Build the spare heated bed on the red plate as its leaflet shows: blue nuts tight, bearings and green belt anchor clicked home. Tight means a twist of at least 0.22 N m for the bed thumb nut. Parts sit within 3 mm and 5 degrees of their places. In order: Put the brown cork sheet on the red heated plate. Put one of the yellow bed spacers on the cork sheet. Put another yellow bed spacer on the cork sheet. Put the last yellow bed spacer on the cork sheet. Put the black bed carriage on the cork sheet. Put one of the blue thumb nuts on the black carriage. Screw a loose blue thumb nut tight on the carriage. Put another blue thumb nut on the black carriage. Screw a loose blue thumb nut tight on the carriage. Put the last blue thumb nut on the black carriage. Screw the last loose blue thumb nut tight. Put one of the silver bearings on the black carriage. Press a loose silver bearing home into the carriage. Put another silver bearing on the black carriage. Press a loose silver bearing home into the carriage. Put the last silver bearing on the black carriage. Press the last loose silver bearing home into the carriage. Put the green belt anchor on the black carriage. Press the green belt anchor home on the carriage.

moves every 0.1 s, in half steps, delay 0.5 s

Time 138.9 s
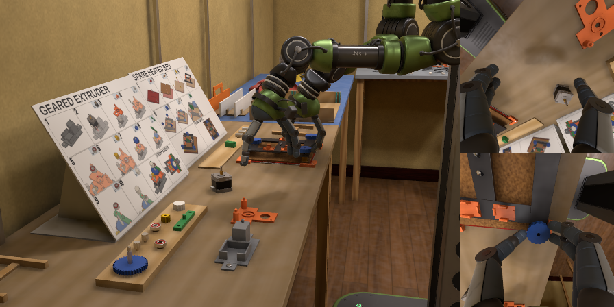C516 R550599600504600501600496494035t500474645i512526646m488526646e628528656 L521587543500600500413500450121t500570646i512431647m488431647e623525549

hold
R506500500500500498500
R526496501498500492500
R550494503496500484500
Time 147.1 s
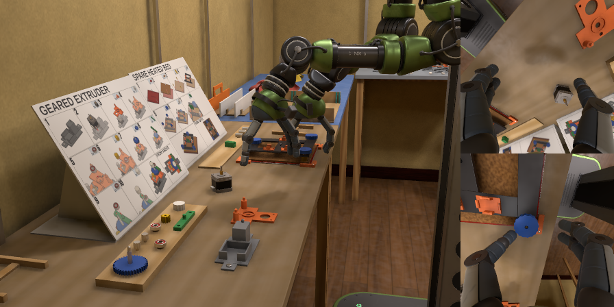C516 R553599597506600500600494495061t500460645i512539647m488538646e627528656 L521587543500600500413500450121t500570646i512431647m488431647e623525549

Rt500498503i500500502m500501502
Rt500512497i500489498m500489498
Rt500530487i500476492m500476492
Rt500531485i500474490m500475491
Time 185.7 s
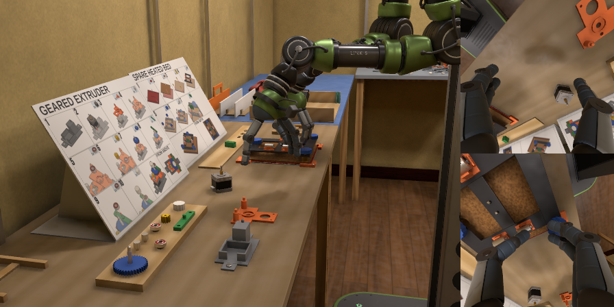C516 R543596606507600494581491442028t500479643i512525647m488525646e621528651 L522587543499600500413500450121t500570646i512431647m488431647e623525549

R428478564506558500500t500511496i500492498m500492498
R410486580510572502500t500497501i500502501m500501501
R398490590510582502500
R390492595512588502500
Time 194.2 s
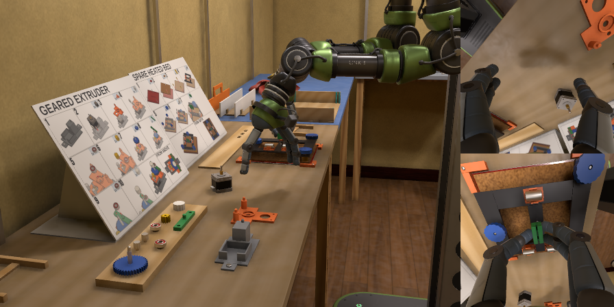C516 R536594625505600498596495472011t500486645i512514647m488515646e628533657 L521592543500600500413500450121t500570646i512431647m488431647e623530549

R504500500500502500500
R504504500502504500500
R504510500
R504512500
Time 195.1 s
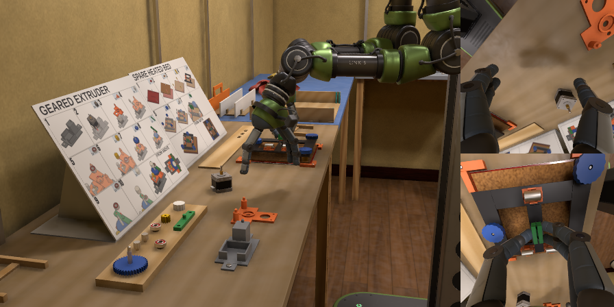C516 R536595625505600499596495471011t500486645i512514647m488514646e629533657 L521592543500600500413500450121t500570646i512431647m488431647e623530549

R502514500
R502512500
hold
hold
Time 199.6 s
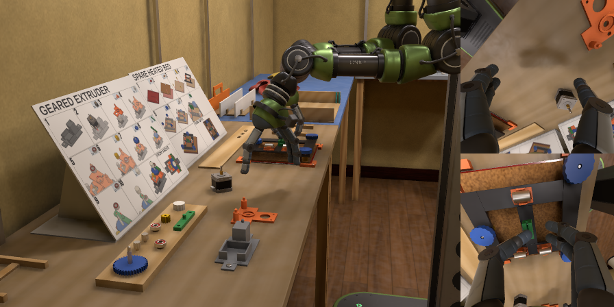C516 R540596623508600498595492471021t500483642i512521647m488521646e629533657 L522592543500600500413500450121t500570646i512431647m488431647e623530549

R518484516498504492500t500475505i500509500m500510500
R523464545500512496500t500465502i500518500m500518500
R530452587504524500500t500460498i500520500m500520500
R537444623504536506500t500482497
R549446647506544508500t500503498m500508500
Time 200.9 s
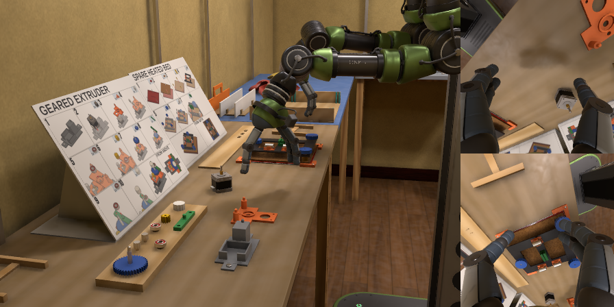C516 R551583654504600498581496442071t500454646i512542647m488543647e647531660 L522592543500600500413500450121t500570646i512431647m488431647e623530549

R502498506502502500500
hold
R500500500
hold
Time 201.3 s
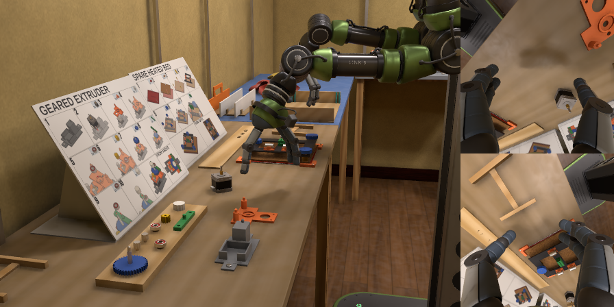C516 R556578670500600500571499430070t500456646i512542647m488543647e654529656 L521592543500600500413500450121t500570646i512431647m488431647e623530549

hold
hold
hold
hold
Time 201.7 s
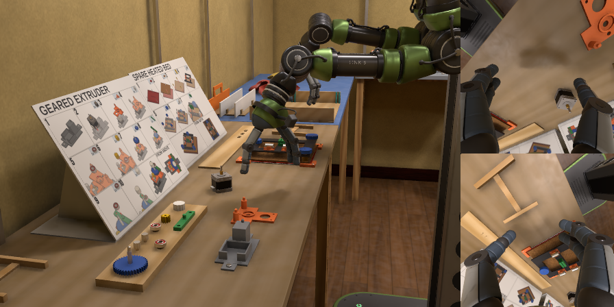C516 R556578671500600500570500429070t500456646i512542647m488543647e655529655 L521592543500600500413500450121t500570646i512431647m488431647e623530549

hold
hold
hold
hold
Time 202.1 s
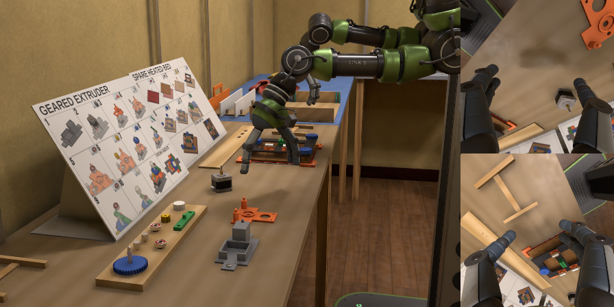C516 R556578671500600500570500429070t500456646i512542647m488543647e655529655 L521592543500600500413500450121t500570646i512431647m488431647e623530549

hold
hold
hold
hold
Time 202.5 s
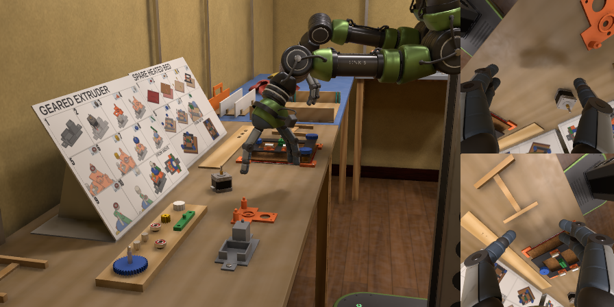C516 R556578671500600500570500429070t500456646i512542647m488543647e655529656 L521592543500600500413500450121t500570646i512431647m488431647e623530549

done
